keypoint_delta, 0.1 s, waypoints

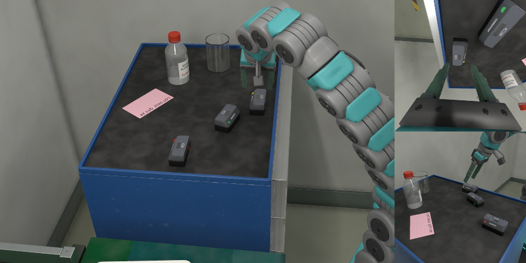R 104 760 1171, 3 89 46, -98 -6 16, 54. Camera 1686, -4 61 79, 100 7 0

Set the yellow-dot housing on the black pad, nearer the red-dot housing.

R500510500
